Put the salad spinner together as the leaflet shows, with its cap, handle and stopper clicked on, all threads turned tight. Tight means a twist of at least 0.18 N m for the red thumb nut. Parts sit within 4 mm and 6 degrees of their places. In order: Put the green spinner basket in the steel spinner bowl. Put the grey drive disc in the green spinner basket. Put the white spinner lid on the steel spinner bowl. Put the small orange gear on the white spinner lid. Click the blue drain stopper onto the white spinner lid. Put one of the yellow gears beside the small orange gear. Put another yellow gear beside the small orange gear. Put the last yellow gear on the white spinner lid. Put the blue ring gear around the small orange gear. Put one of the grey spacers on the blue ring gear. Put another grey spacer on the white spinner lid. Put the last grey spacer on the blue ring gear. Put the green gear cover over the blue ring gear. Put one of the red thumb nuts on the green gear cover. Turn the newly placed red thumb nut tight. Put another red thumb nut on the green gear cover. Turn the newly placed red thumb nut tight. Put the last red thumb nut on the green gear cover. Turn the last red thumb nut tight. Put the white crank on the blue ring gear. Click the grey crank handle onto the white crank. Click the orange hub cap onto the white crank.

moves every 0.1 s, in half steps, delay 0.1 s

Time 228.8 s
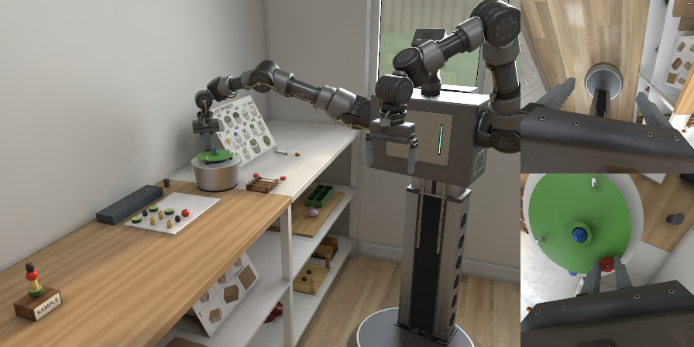C520 R438647738500600500401500485024e502567711 L585610557500600500424500565110e649517566

hold
hold
R502516501498512499500
R502516501498536499500
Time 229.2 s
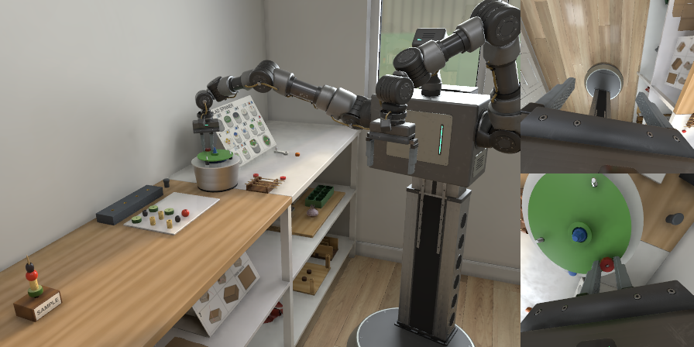C520 R438647738500600500401500487024e502567710 L585610557500600500424500565110e649517566

R502516501498554499500
R502516501498562499500
R502516501498558499500
R502516501498546499500
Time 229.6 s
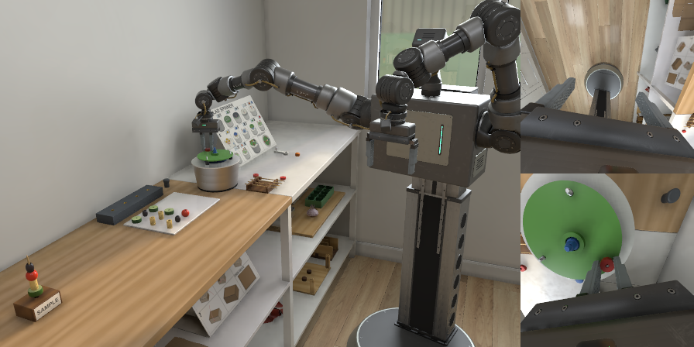C520 R438647738500600500403500523024e503565710 L585610556500600500424500565110e649517566

R502516501498536499500
R502516501498532499500
R503516499498530499500
R503518499498530499500
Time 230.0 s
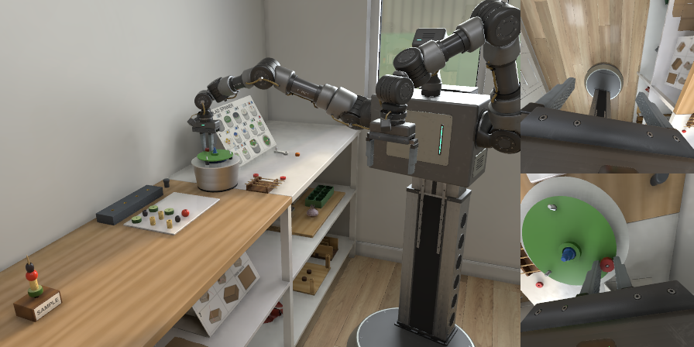C520 R438647738499600500410499544024e503564710 L585610557500600500424500565110e649517566

R503518499498530499500
R502516501498530499500
R502516501499530497500
R502518501499530497500
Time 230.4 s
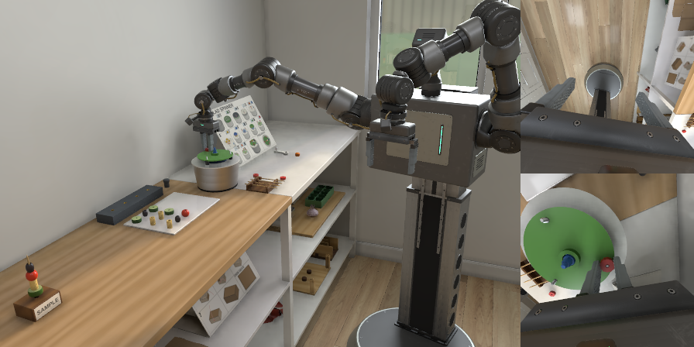C520 R438647738499600500420499560024e503563711 L585610556500600500424500565110e649517566

R503518499499530497500
R503518499498530499500
R503518499498530499500
R503518499499530497500
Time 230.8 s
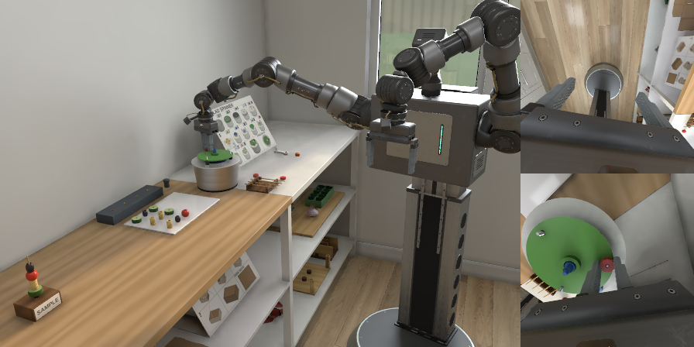C520 R438647738499600500433499574024e504563711 L585610557500600500424500565110e649517566

R503518499499528497500
R503518499499522497500
R502518501498516499500
R502518501498512499500
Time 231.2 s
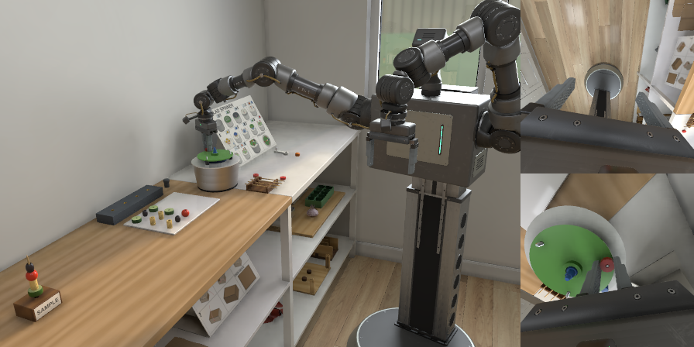C520 R438647738499600500444499583024e504562711 L585610557500600500424500565110e649517566

R502518501499512497500
R503518499499512497500
R503518499499512497500
R503518499499512497500
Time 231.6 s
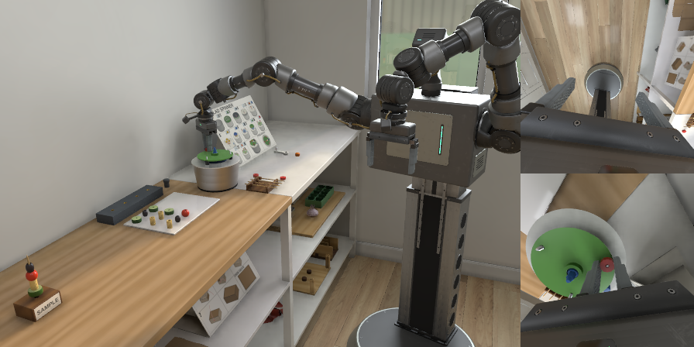C520 R438647738499600500449499586024e504562711 L585610557500600500424500565110e649517566

R502518501498512499500
R502518501498512499500
R502518501499514497500
R502520501499514497500
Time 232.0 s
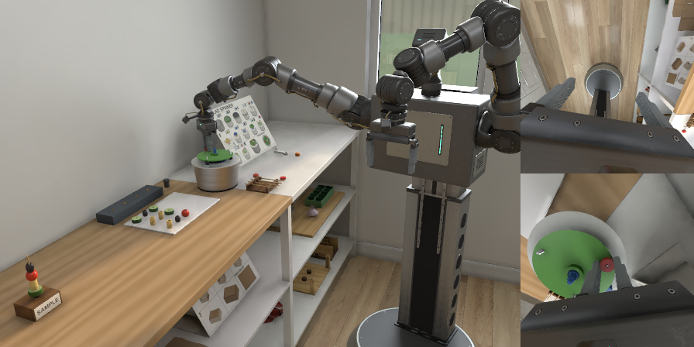C520 R438647738499600500454499589024e504562711 L585610557500600500424500565110e649517566

R502518501499514497500
R497504501500496500500
hold
R497504501500494500500
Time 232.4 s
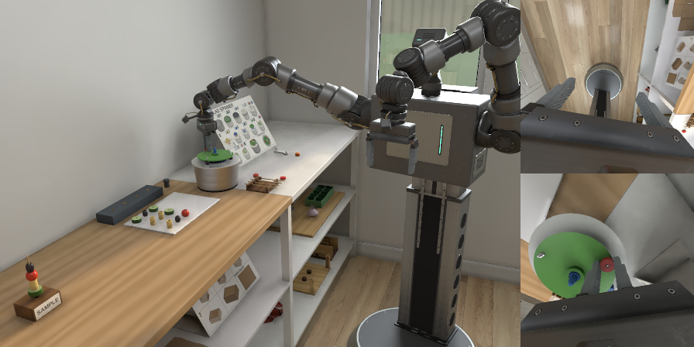C520 R437647738499600500454500589024e504562711 L584611557500600500424500565110e650517566

hold
hold
R500504500500500500511
hold
hold
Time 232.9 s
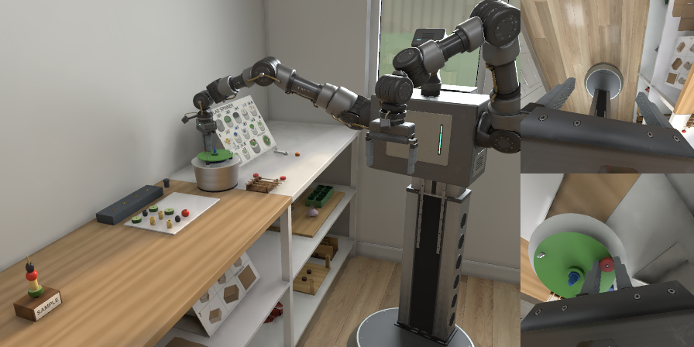C520 R437647738499600500454500589024e504562711 L584610557500600500424500565110e650517566

hold
hold
R502498501
hold
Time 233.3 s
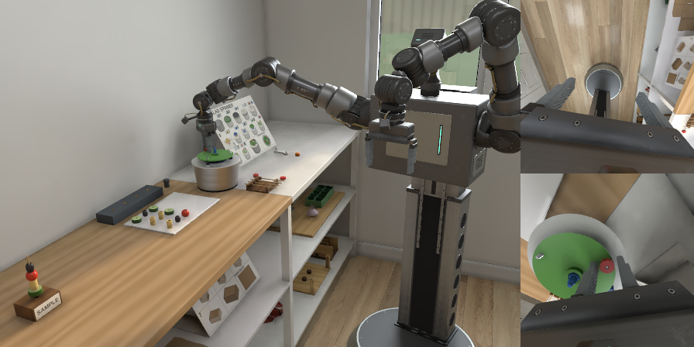C520 R437648738499600500454500589035e504562711 L584610557500600500424500565110e649517566

hold
hold
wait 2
R500482500
R500460500
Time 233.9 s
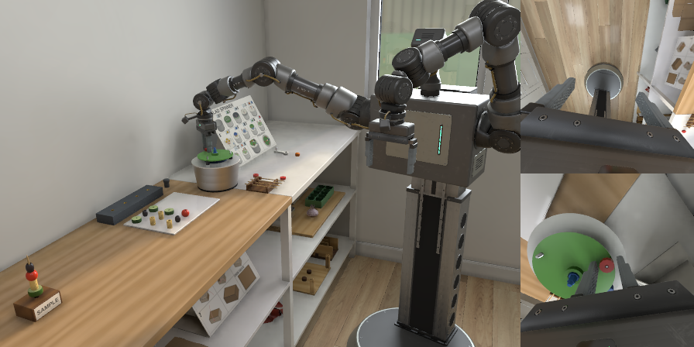C520 R437648738499600500454500589035e504562711 L584610557500600500424500565110e649517566

R503430499500498500500
R512416497500496500500
R546428494500494500500
R584458493500492500503
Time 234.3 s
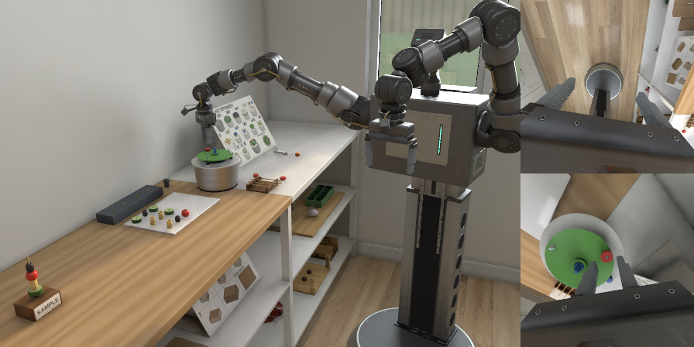C520 R439635738499600500453500588035e509552710 L584610557500600500424500565110e649517566

R609488491500490500500
R616506490500488500504
R616520490501488498500
R613530491501490498500
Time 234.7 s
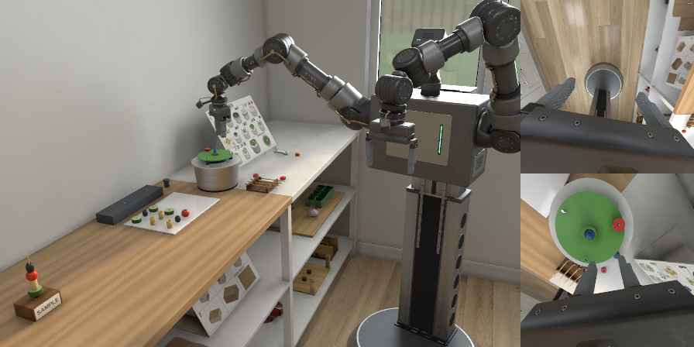C520 R459633736498600500447499585039e520536705 L584610557500600500424500565110e649517566

R611542492499490497500
R607550490499490497500
R604556491499488497500
R600562492501488498500e500496491
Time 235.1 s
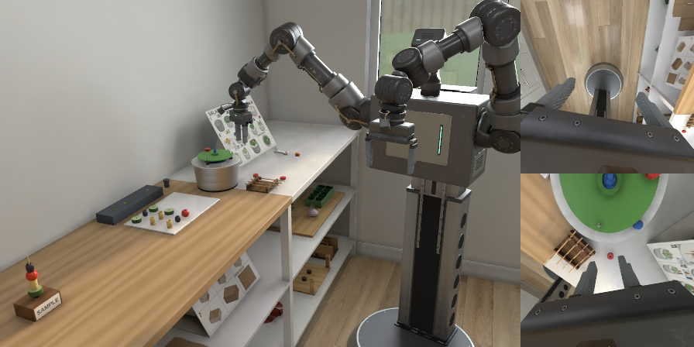C520 R480641735499600500441500581039e524530702 L584610557500600500424500565110e649517566

R598564491500490500500e495504498
R597566493500490500500
R597564493500490500500
R597566493501490498500
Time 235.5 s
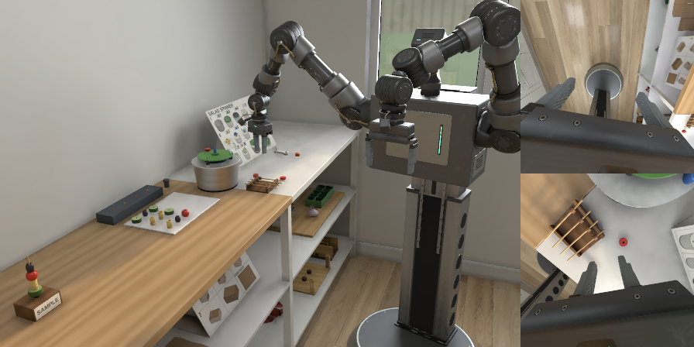C520 R499654733499600500435499576039e523532703 L584611557500600500424500565110e649517566

R591566492501490498500
R579566494499490497500
R553558495498492499500
R525548498
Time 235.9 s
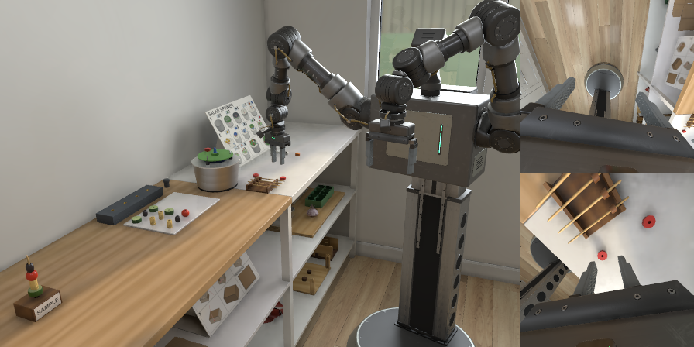C520 R516666732500600500430500571039e520538711 L584610557500600500424500565110e649517566

R506528501
hold
hold
hold
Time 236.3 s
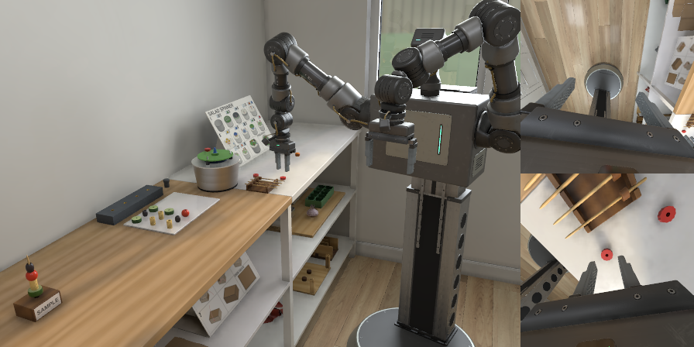C520 R518671732500600499429500571039e518541713 L584610557500600500424500565110e649517566

R501518498e485518500
R498540499500502500500e475536511
R498552499
R498550499
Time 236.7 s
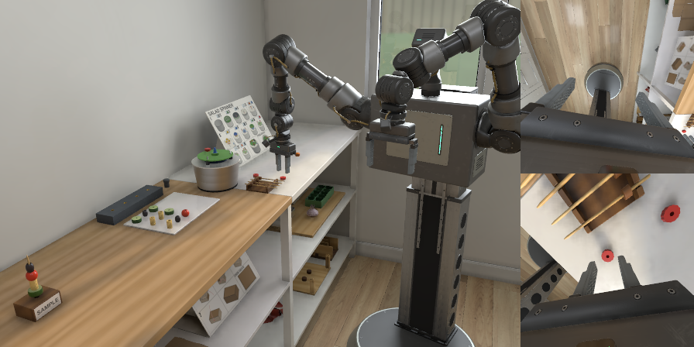C520 R518676732500600500430500571039e515547715 L584610557500600500424500565110e649517566

R501532498
R502512501502500501500
hold
R501498498500500500461
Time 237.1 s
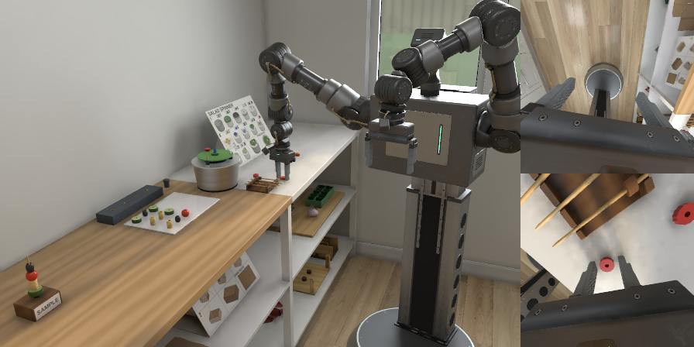C520 R518681732500600500430500571039e513551717 L584610557500600500424500565110e649517566

hold
hold
hold
hold
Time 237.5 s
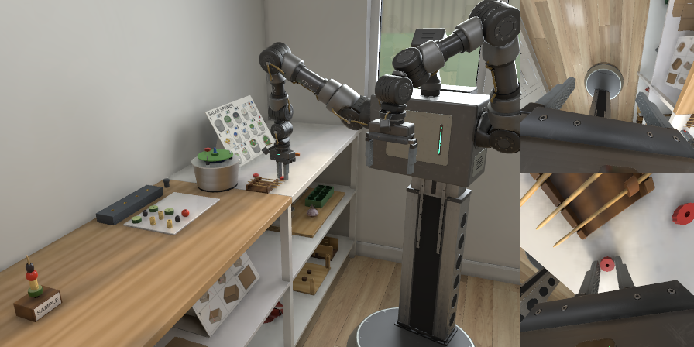C520 R518681732500600500430500571024e513550717 L584610557500600500424500565110e649517566

hold
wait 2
R500480500
R500458500
R500426500500496500500
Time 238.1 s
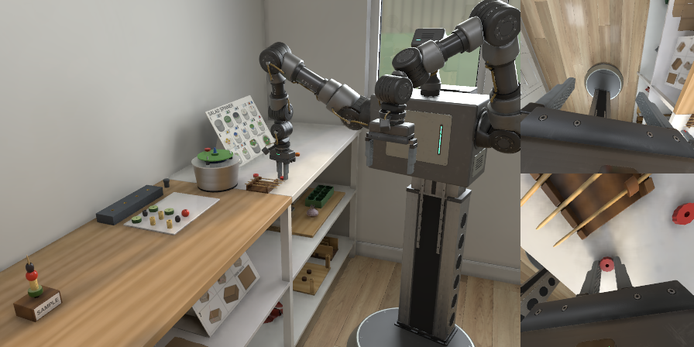C520 R517679732500600500430500571024e515547716 L584610557500600500424500565110e649517566

R496406498500492500500
R473400497500480500500e543420438
R446408494500466500500e534438434
R422422494501458498500
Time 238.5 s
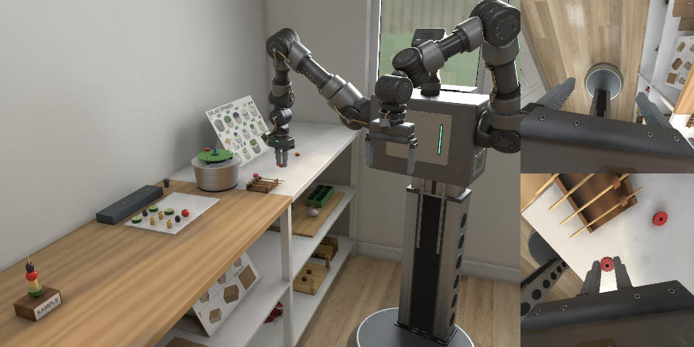C520 R515662731499600500424500565024e523533705 L585610557500600500424500565110e649517566

R407434492500458500500
R401440491500458500500e527474494
R402440489500458500500e535478524
R404438490500458500500e527486527
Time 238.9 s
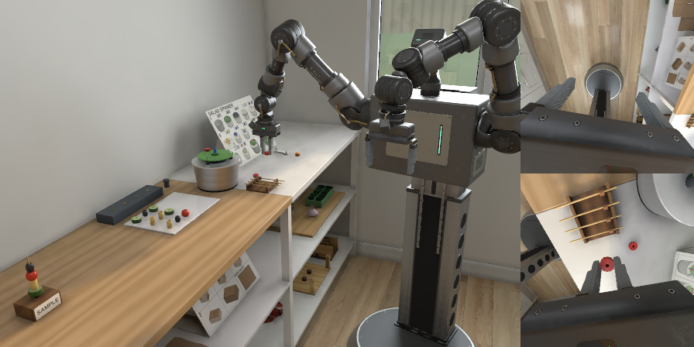C520 R497649729500600500408500540024e528528702 L584611556500600500424500565110e649517566

R403438492499458502500e506498507
R399444490499458502500e485508489
R396454489500458500500e472520485
R400480489500460500500
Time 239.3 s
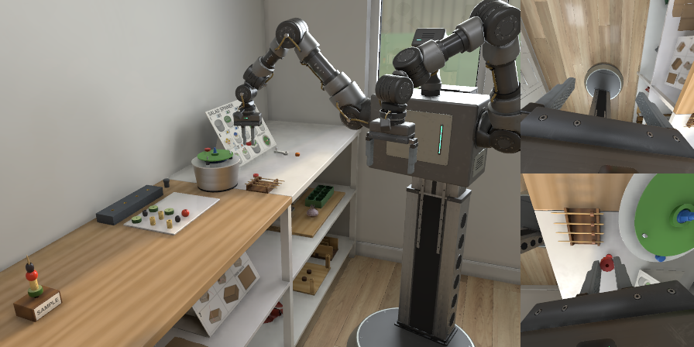C520 R478637728500600500401500513024e526529701 L584610557500600500424500565110e650517566

R412508492500462500500
R443534496499476502500
R476542500
R497532501
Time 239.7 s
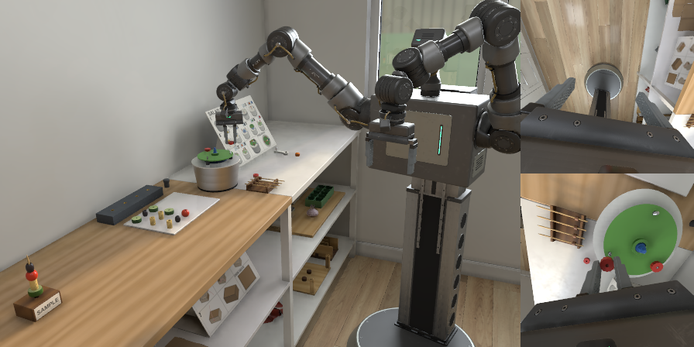C520 R463639726500600500400500492024e518537702 L584610557500600500424500565110e650517566

hold
R503502499
hold
hold
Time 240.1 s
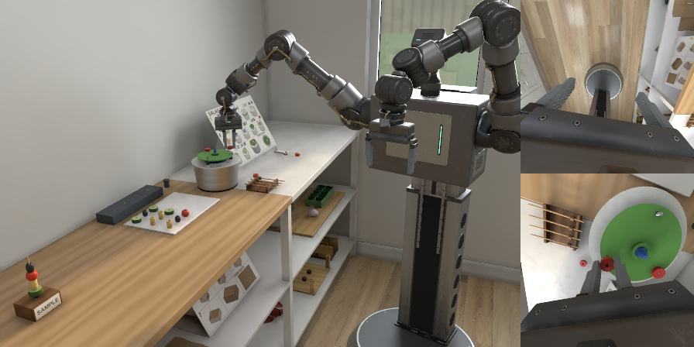C520 R463642726500600500400500492024e517537702 L584610557500600500424500565110e650517566

hold
hold
hold
R501502498
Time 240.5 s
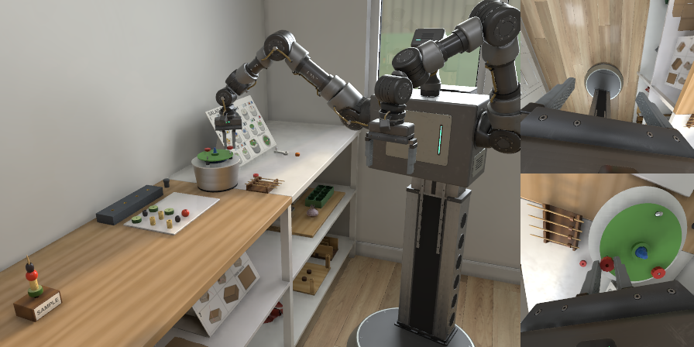C520 R463642726500600500400500492024e517537702 L584610557500600500424500565110e649517566

R501506498
R501510498
R500510500
R500512500
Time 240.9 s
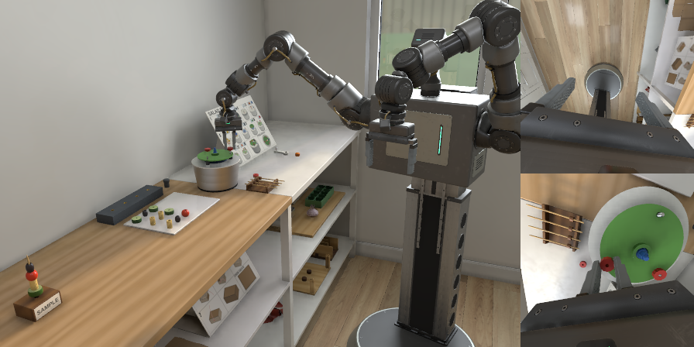C520 R463644726500600500400500492024e517538702 L584610557500600500424500565110e649517566

R500512500
R500512500
R502510501
hold
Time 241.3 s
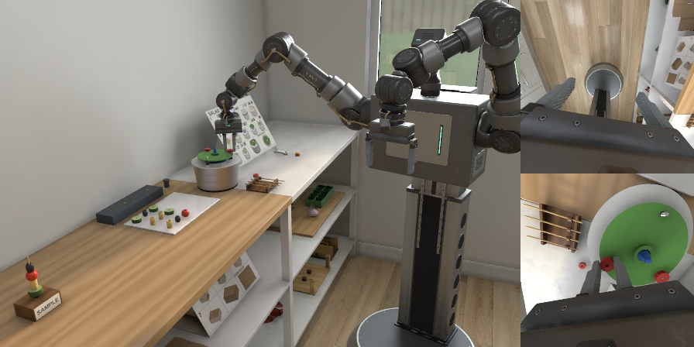C520 R463646726500600500400500492024e516539702 L584610557500600500424500565110e650517566

R500504500
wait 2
R500504500500544500500
R500504500500590500500
R500504500500618500500
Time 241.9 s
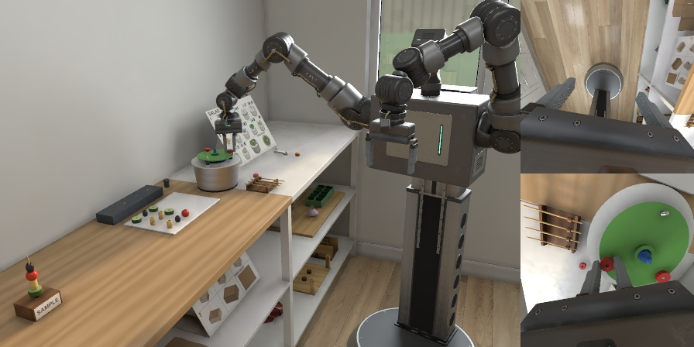C520 R463646726500600500400500509024e517539705 L584611556500600500424500565110e649517566

R500504500500622500500
R500504500500622500500
R500504500500622500500
R500504500500622500500
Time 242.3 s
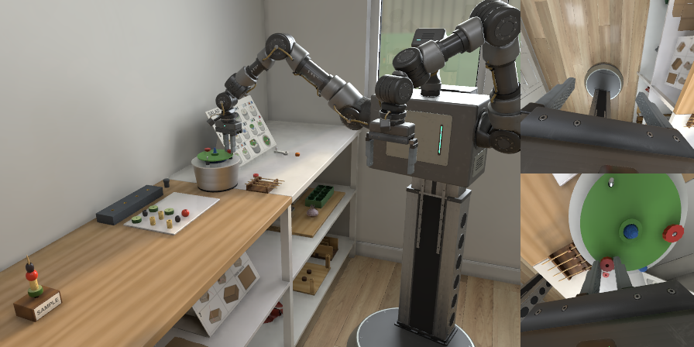C520 R463646726500600500437500578024e519540712 L584610557500600500424500565110e650517566

R500504500500622500500
R500504500500622500500e506512531
R500504500500622500500
R500504500498622499500
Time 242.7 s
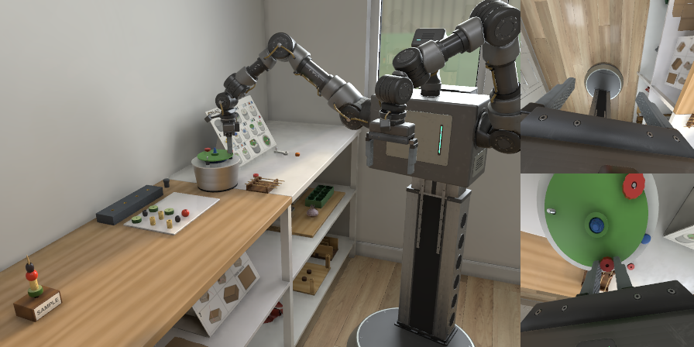C520 R463646726500600500512500599024e521542718 L584610557500600500424500565110e650517566

R500504500498622499500
R500504500500622500500
R500504500500622500500
R500504500498622499500
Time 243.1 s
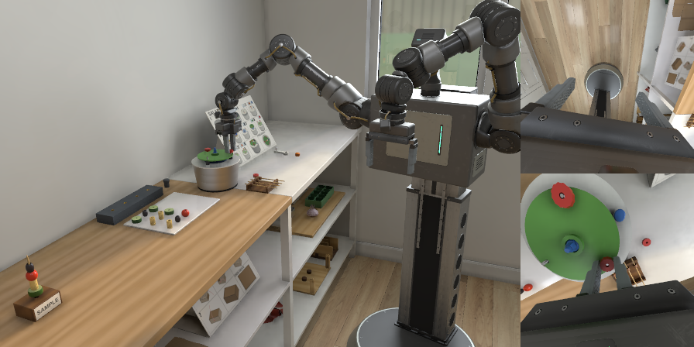C520 R463646726500600500580500560024e522545725 L584610557500600500424500565110e650517566

R500504500498622499500e502524529
R500504500500624500500
R500504500500622500500
R500504500500622500500
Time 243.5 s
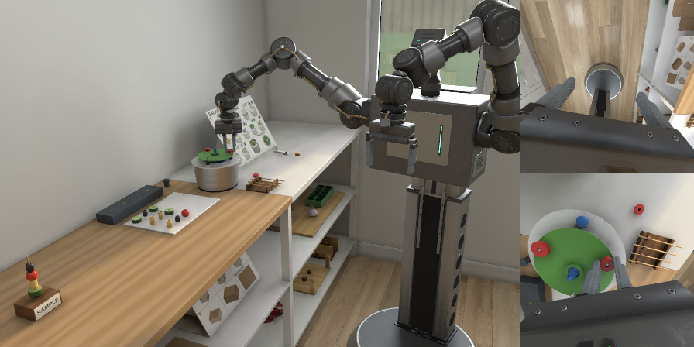C520 R463646726500600500599500483024e522550730 L584610557500600500424500565110e650517566

R500504500500622500500
R501504498500622500500
R501504498500622500500
R500504500500622500500e499528522
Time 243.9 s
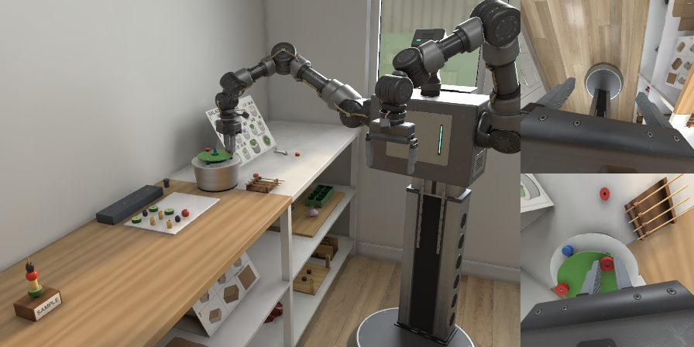C520 R463646726500600500556500417024e522556736 L584610557500600500424500565110e650517566

R500504500500614500510
R498504499500578500500
hold
R500500500
